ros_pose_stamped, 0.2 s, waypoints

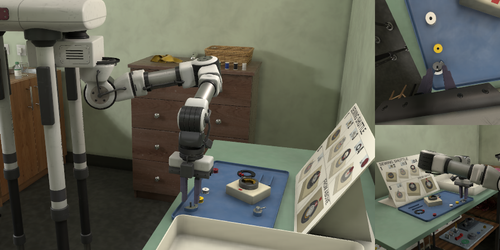R 532 -350 38, 0 0 -100, 94 -35 0, 24. Base. Camera 478 -1351 558, 4 95 -30, 100 -3 2
pose: {position: {x: 0.5315, y: -0.3497, z: 0.0379}, orientation: {x: 0.822, y: 0.569, z: 0.001, w: 0.002}}
gripper: {position: 0.0238}
base: {forward: 0.0000, left: 0.0000, turn_left: 0.000}

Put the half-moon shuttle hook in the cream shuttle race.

pose: {position: {x: 0.5315, y: -0.3497, z: 0.0299}, orientation: {x: 0.822, y: 0.569, z: 0.000, w: 0.003}}
